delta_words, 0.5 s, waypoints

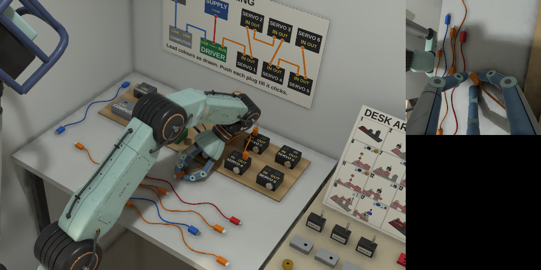R 1 1131 1194, -66 69 -30, 61 73 32, 24, tips 0 -20 147, 17 10 147, -18 10 147. Base. Camera 1152, 3 64 77, 100 -5 0

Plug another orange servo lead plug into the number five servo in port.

R down 5 tipaway 0 close 8t500506500i496498500m503499500 B499500500
